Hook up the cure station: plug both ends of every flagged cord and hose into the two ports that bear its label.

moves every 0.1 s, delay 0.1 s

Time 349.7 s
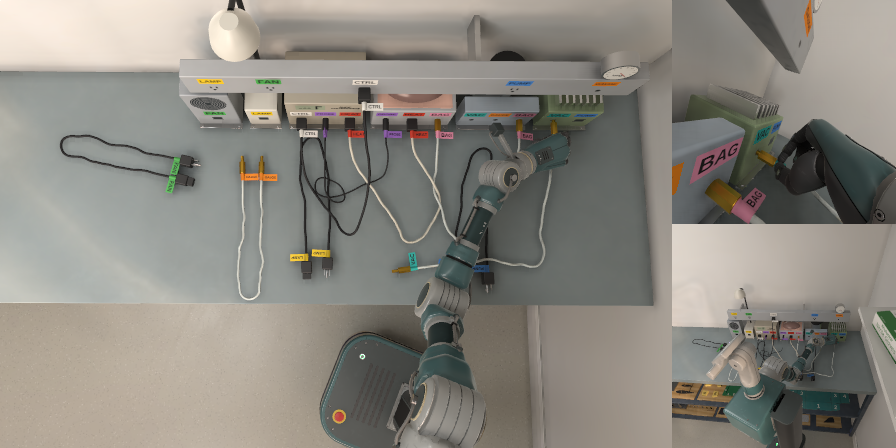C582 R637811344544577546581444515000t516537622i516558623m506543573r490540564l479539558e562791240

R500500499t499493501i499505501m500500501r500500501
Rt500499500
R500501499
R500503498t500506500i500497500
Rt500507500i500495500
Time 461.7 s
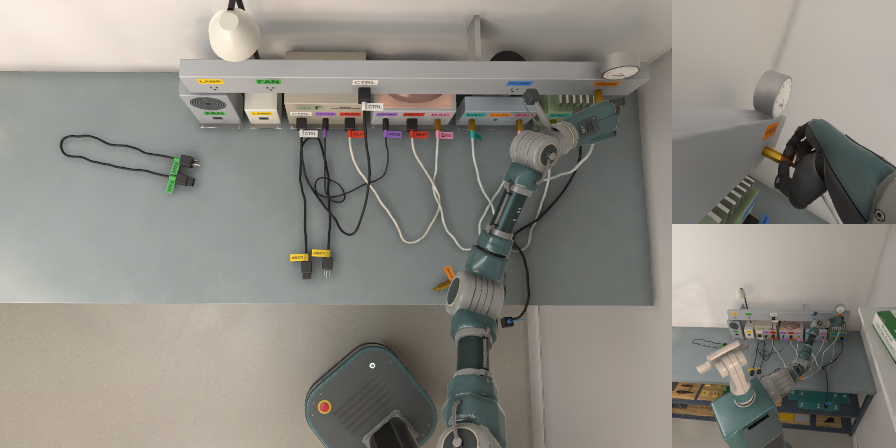C582 R643767347549573548578439513000t517539606i518559606m506544563r490543556l478542551e574772244

Rt501504498i501496499
Rt500499500i500500499
Rt500498500i500501500
R500499500t500497500i500502500
Rt500497500i500503500
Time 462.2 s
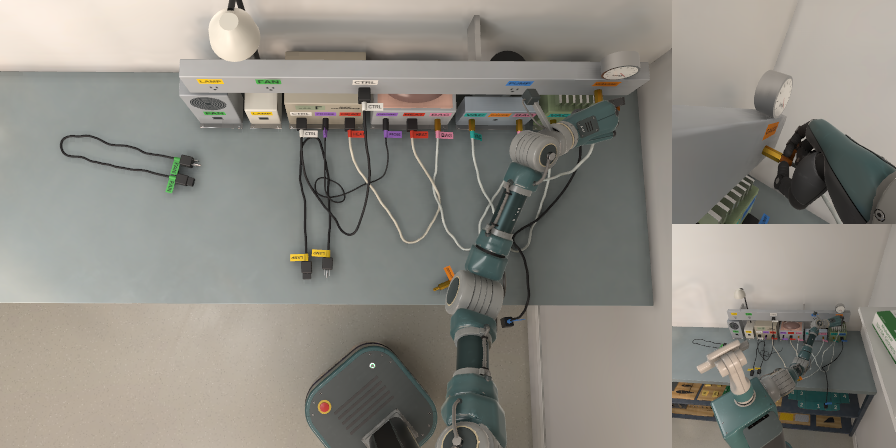C582 R643767347549573547578439514000t518537606i518560606m506544563r490543556l478542551e574772244

Rt500492500i499507501m500500502r500499501l500499501
Rt499490500i498512501m500499505r500498504l500500503
Ri498513502m500500506r500499503l501498505
Ri499505501m500500506r500499507l501499503
R499496496i500498501m500500506l501498504
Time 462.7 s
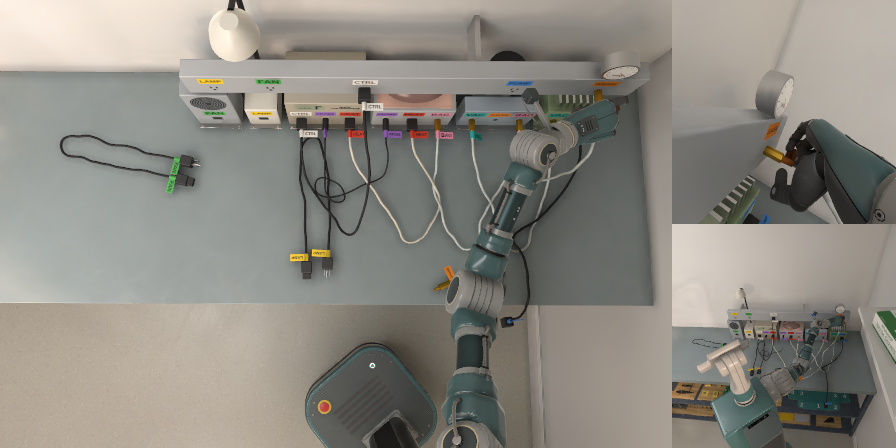C582 R643767348549573547578439514016t517527606i517572607m506544569r490541560l478540555e574772244

R493489489501498502500t500499500
R487482482502495504500r500500502l501499503
R485479476503491507500m500500501r500500502
R486480472503488511500
R488482471503487513500l500500501
